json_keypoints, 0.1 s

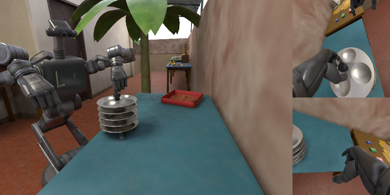R 590 -293 213, 0 21 -98, 100 0 0, 56, tips 15 -1 124, 15 95 125, 6 44 74, -10 40 66, -22 39 59. L 588 -4 200, 0 1 -100, -76 65 0, 27, tips 14 -17 124, 15 -76 125, 6 -43 73, -10 -40 62, -22 -40 56. Base. Camera 1155 -502 407, -58 76 -30, 80 60 -3
{"right": {"points": [590.0, -318.5, 330.2, 551.9, -292.9, 213.0, 627.8, -293.3, 212.8], "thumb": [14.8, -1.4, 124.4], "index": [14.7, 95.4, 125.3], "middle": [6.0, 43.7, 74.2], "ring": [-10.1, 39.8, 66.3], "little": [-21.6, 39.1, 59.3]}, "left": {"points": [587.9, -4.2, 320.1, 569.9, 11.7, 200.2, 605.8, -18.7, 200.0], "thumb": [14.5, -17.4, 123.9], "index": [15.1, -75.6, 125.1], "middle": [6.3, -43.3, 72.9], "ring": [-9.9, -40.5, 62.4], "little": [-22.1, -40.0, 56.3]}, "base": [0.0, 0.0, 0.000]}

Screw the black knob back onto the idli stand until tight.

{"right": {"points": [590.0, -318.2, 330.2, 552.0, -292.7, 212.9, 627.7, -293.1, 212.8], "thumb": [14.8, -1.6, 124.3], "index": [14.2, 94.7, 125.3], "middle": [6.0, 43.7, 74.3], "ring": [-10.2, 39.8, 65.9], "little": [-21.4, 39.1, 58.7]}, "left": {"points": [588.1, -4.9, 320.9, 565.0, 1.6, 201.0, 610.5, -10.0, 200.8], "thumb": [14.4, -17.8, 123.8], "index": [15.0, -75.8, 125.1], "middle": [6.3, -43.3, 73.2], "ring": [-9.9, -40.4, 63.6], "little": [-21.7, -39.7, 57.7]}, "base": [0.0, 0.1, 0.000]}
